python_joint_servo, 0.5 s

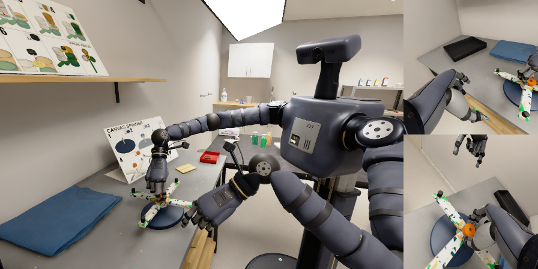R joints 78 24 -81 58 107 -62 -52, 652 -80 88, 0 0 -100, 22 98 0, 27, tips 16 25 124, 24 66 125, 6 67 125, -10 40 66, -21 39 59. L joints 40 37 -35 117 33 -82 77, 570 142 152, 17 -47 -87, -94 -34 0, 55, tips 15 1 125, 15 -94 125, 6 -44 74, -10 -40 66, -22 -39 60. Torso joints 713. Camera 694 555 512, -28 -92 -28, -96 28 2
right.servo_j([1.364, 0.413, -1.422, 1.004, 1.874, -1.081, -0.907])
right.gripper.move(0.027)
right.move_thumb(0.016, 0.025, 0.124)
right.move_index(0.024, 0.066, 0.125)
right.move_middle(0.006, 0.067, 0.125)
right.move_ring(-0.010, 0.040, 0.066)
right.move_little(-0.021, 0.039, 0.059)
left.servo_j([0.693, 0.651, -0.617, 2.049, 0.571, -1.438, 1.349])
left.gripper.move(0.055)
left.move_thumb(0.015, 0.001, 0.125)
left.move_index(0.015, -0.094, 0.125)
left.move_middle(0.006, -0.044, 0.074)
left.move_ring(-0.010, -0.040, 0.066)
left.move_little(-0.022, -0.039, 0.060)
torso.move(0.713)

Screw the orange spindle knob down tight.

right.servo_j([1.385, 0.527, -1.530, 1.386, 1.242, -0.864, 0.300])
right.gripper.move(0.009)
right.move_thumb(0.019, 0.060, 0.110)
right.move_index(0.022, 0.051, 0.120)
right.move_middle(0.006, 0.051, 0.118)
right.move_ring(-0.010, 0.040, 0.060)
right.move_little(-0.021, 0.040, 0.055)
left.servo_j([0.690, 0.650, -0.619, 2.047, 0.568, -1.434, 1.349])
left.move_thumb(0.015, 0.001, 0.124)
left.move_index(0.015, -0.095, 0.125)
left.move_little(-0.021, -0.039, 0.060)
torso.move(0.714)
